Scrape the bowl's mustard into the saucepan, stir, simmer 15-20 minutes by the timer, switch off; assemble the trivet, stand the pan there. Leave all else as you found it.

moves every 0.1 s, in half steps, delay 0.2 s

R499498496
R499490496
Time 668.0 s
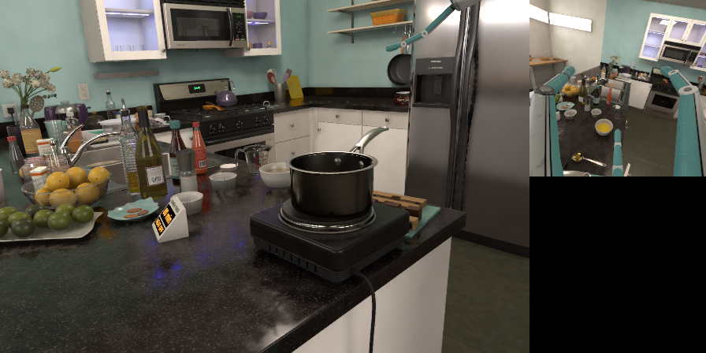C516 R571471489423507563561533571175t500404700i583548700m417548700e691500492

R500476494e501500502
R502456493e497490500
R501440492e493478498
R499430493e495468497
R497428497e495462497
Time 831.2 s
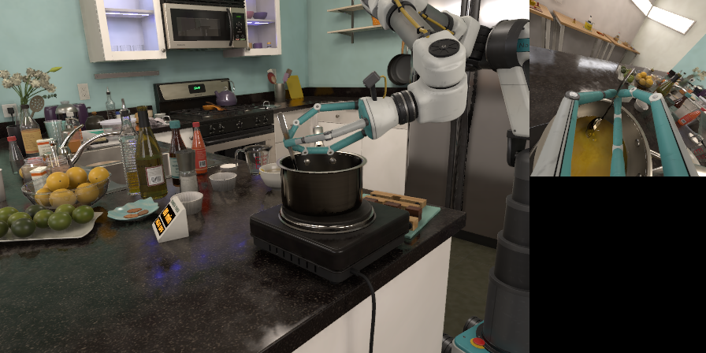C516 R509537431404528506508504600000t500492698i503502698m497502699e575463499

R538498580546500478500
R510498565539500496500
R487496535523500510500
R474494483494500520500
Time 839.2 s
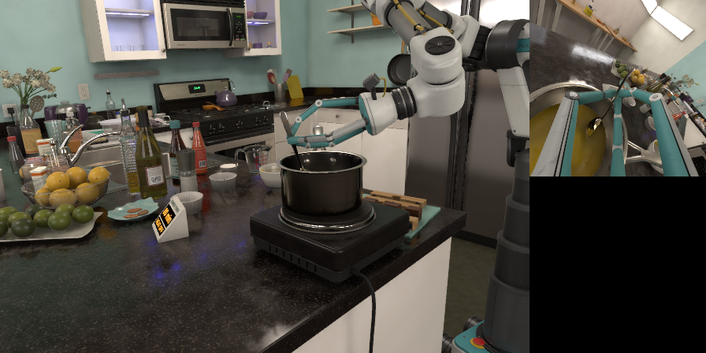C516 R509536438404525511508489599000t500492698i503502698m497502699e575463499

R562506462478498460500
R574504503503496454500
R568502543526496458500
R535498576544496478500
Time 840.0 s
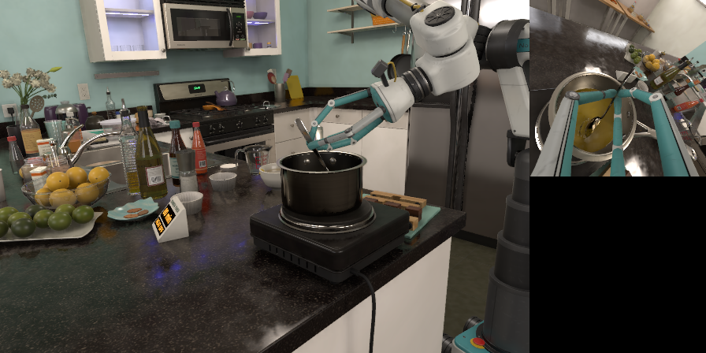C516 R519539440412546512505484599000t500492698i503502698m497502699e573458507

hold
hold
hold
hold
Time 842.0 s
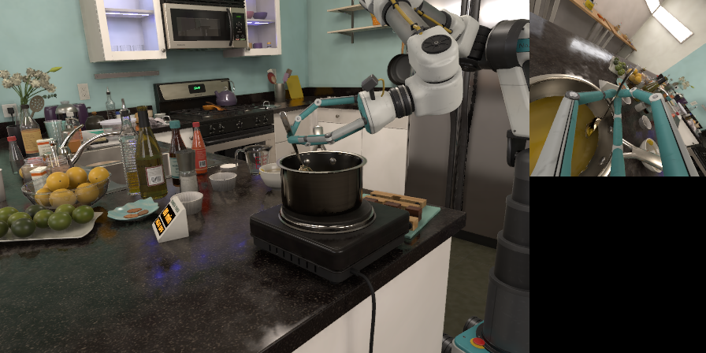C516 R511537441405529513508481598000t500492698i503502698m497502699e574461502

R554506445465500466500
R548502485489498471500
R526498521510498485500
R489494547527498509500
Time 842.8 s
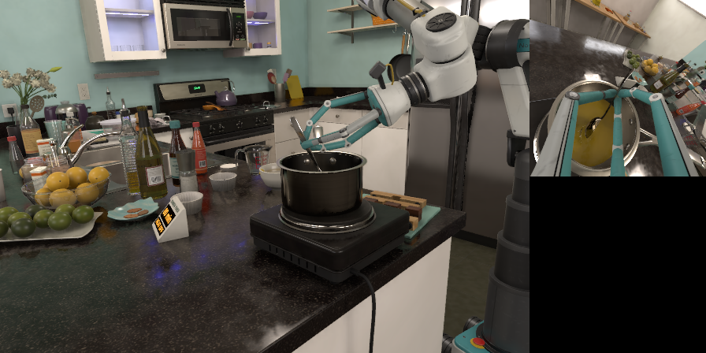C516 R515538437408537510507491599000t500492698i503502698m497502699e573461503

R494496477483500508500
R529498475480500480500
R558504480484500458500
R572504499499498450500
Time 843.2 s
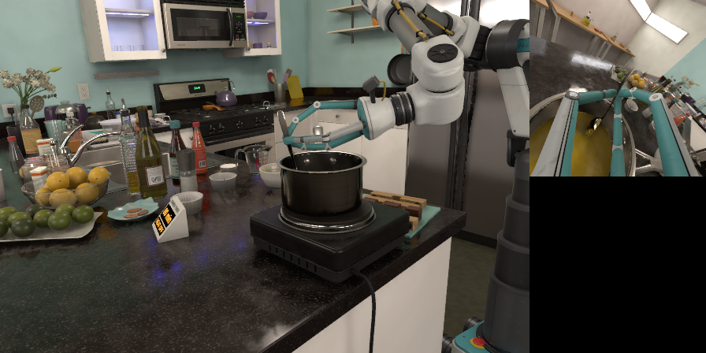C516 R509536436403524510508493599000t500492698i503502698m497502699e574463500

R568504519512498455500
R537500532520498476500
R501496530518498502500
R463492508505500529500
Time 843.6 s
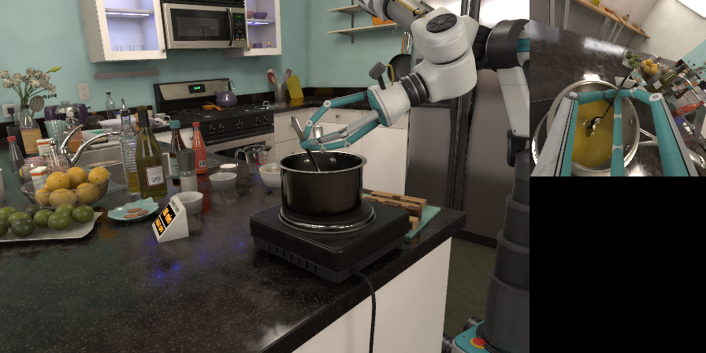C516 R519539436412547509506491599000t500492698i503502698m497502699e572459506

R439490482492500543500
R440492460476500544500
R455494449469500533500
R484496454471498513500
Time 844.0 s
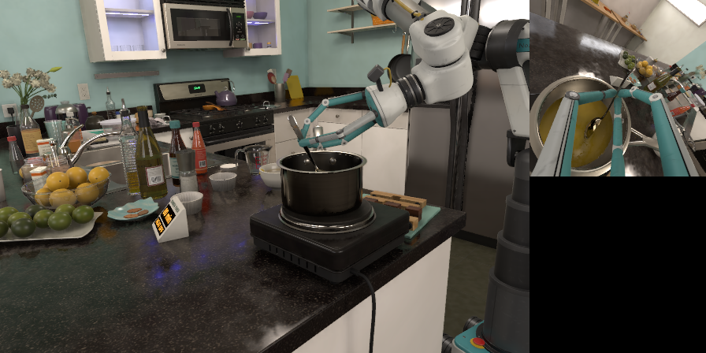C516 R513537437407534510507490599000t500492698i503502698m497502699e573462502

R513498469483498492500
R540498504504498476500
R552498541525500468500
R545498573543500474500
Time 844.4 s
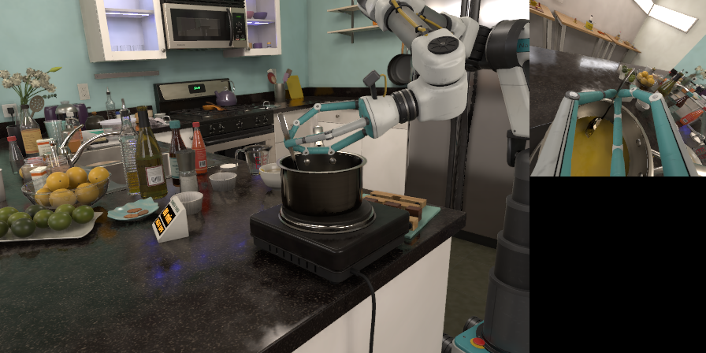C516 R510537430405530506507504600000t500492698i503502698m497502699e573464501

R528500583548500485500
R498498556534500501500
R476496516513500515500
R471494465484500519500e507516473
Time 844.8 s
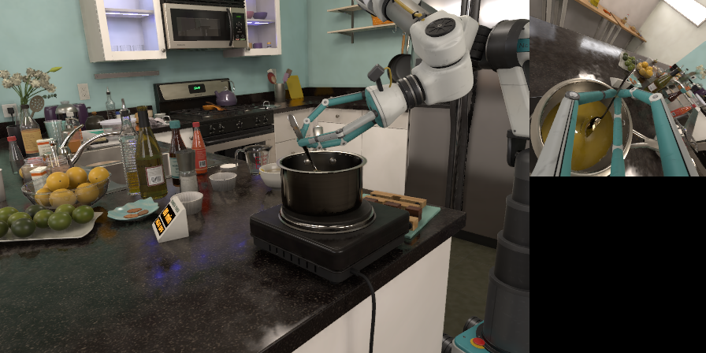C516 R516538442409540513506482598000t500492698i503502698m497502699e572459506

R483494430462500514500
R505498412450500501500
R524502416451500489500
R535502451472498481500
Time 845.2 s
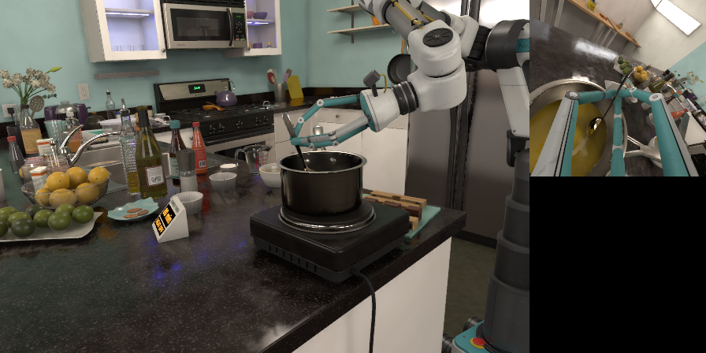C516 R512537437406533510508491599000t500492698i503502698m497502699e573462502

R535500495498498480500
R514496544525498492500
R489492571541498508500
R465492569544500526500
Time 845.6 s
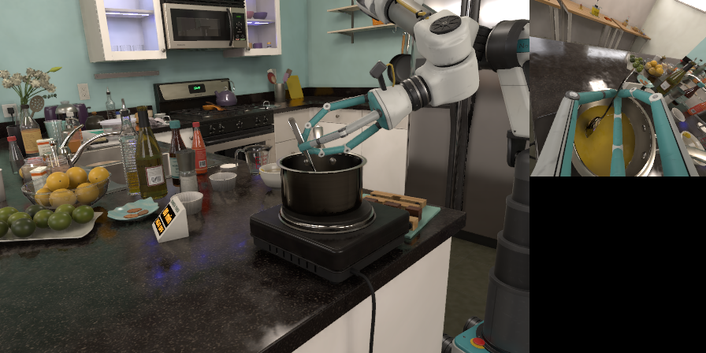C516 R517538429410543505507504600000t500492698i503502698m497502699e573462503

R455492548535500536500
R462494514517500534500
R477494492500500524500
R491494487492500515500
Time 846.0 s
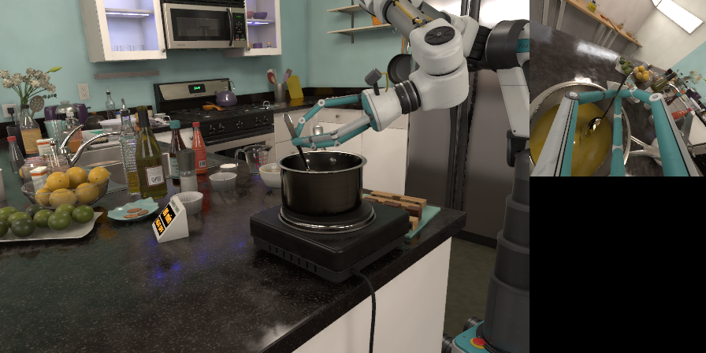C516 R511537440405529512507484598000t500492698i503502698m497502699e574462501

hold
R502496496
hold
hold
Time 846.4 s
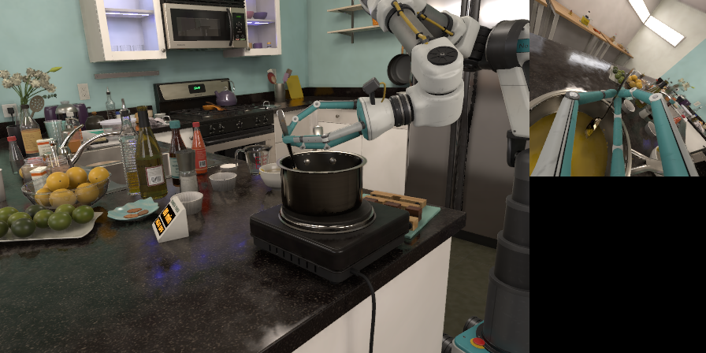C516 R508536438403521511509486599000t500492698i503502698m497502699e574463499

hold
hold
hold
hold
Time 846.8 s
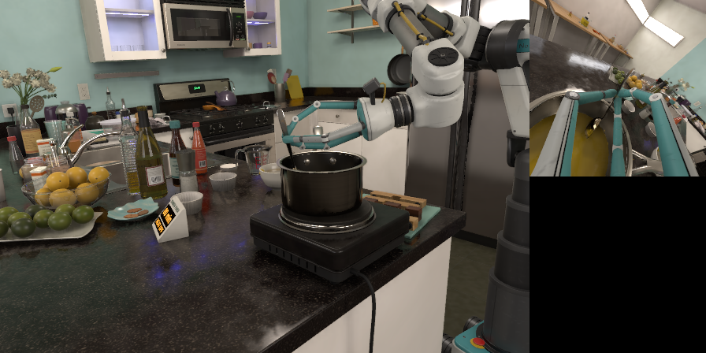C516 R508536438403520511509487599000t500492698i503502698m497502699e574463499

R498498480484498502500
R498500460470498501500
R514502441459496488500
R537506435463496470500
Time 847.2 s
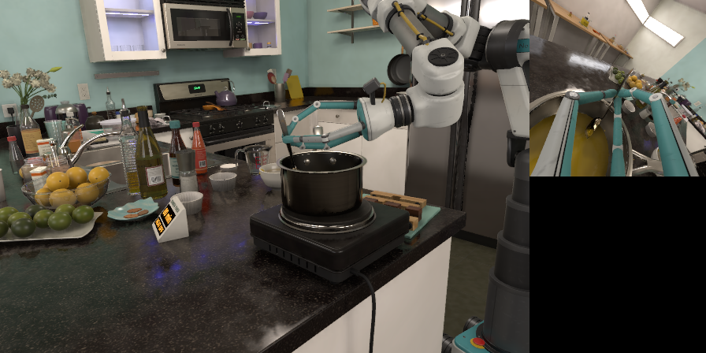C516 R508536437403520510509491599000t500492698i503502698m497502699e574464499

R562504464480496456500
R576504502501496450500
R566500545526496460500
R539498572543498476500
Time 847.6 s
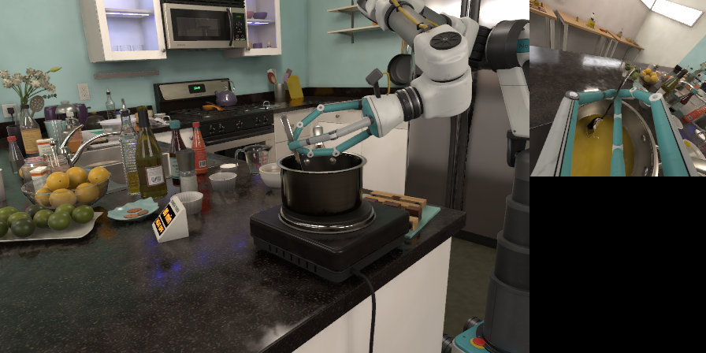C516 R514538428407537504507507600000t500492698i503502698m497502699e572464502

R498494576546498503500
R464490563538498524500
R445490527520500538500
R445488487498500542500
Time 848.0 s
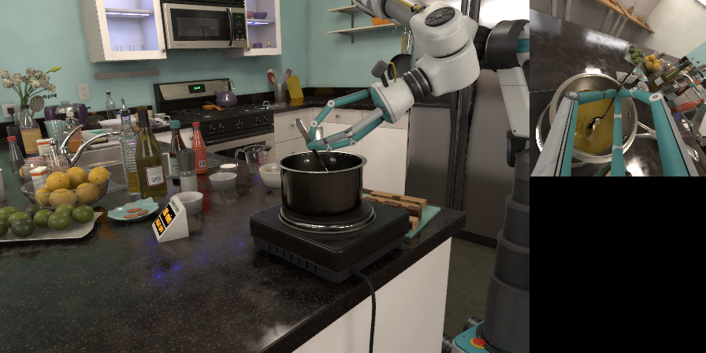C516 R519539439411545511505486599000t500492698i503502698m497502699e572460507

R460492458479500534500
R479494444466498519500
R506498444462498498500
R527500450468498481500e495502508
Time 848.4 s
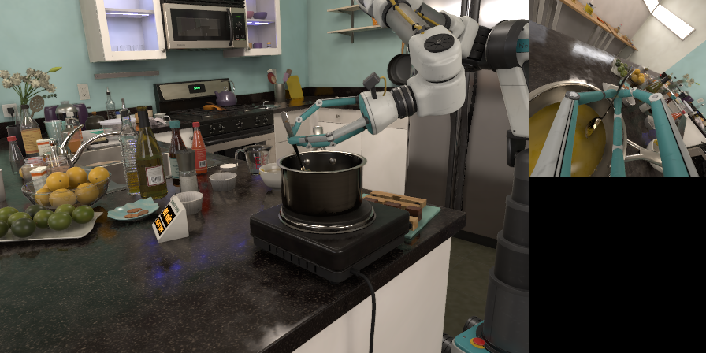C516 R510537438404526511508488599000t500492698i503502698m497502699e573464501

R545502476485498470500
R552502501501498466500
R543500528519498474500
R526498547528498485500
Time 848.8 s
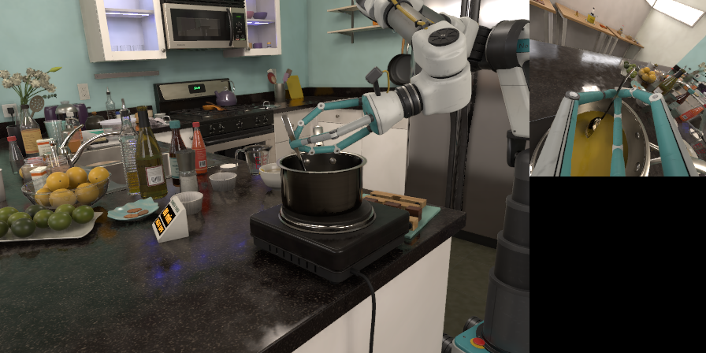C516 R514538431407537506507502600000t500492698i503502698m497502699e573463503

R499494550530498503500
R480494542526500517500
R468492519516500526500
R465492492501500528500
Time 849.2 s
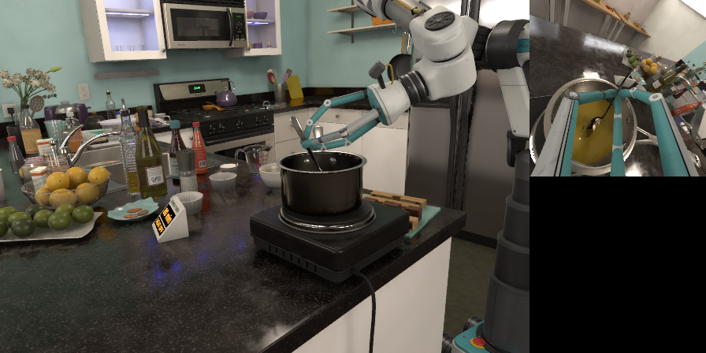C516 R517538438410542510506488599000t500492698i503502698m497502699e572460506

R473494473486500523500
R484496462476500516500
R500498456472498501500
R516500455473498489500
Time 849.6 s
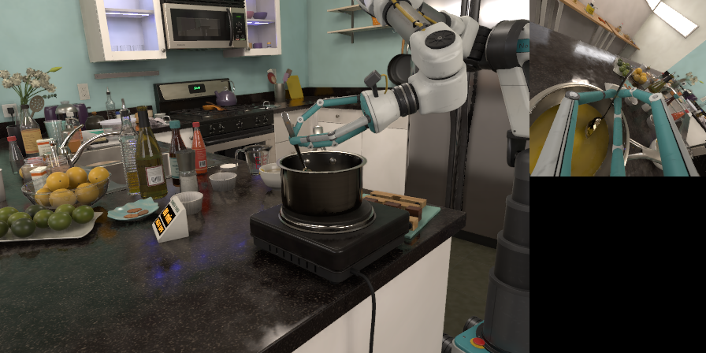C516 R511537437405529511508489599000t500492698i503502698m497502699e573463501

R537502472482498476500
R551504493495498469500
R548502523513498471500
R534500546526498478500
